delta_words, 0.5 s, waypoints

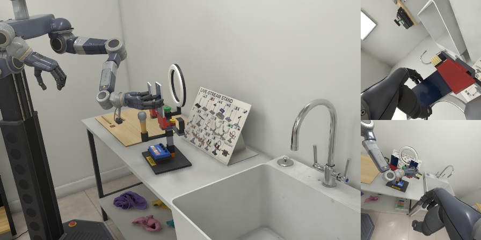R -497 332 1315, -3 98 17, 98 0 17, 40, tips 15 19 125, 21 75 125, 4 74 125, -13 75 121, -28 77 110. L -135 486 1533, 93 -4 36, -36 0 93, 67, tips 15 -5 125, 24 -87 125, 6 -87 125, -10 -43 56, -22 -42 51. Base. Camera 828, -3 36 93, 100 8 0

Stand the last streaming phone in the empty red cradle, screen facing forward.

R right 0 tipaway 0t500500500i500500501r500501500l500500500 L down 20 away 1 tipaway 0 close 15t500490500i500505500m500506500r500500500l500500500
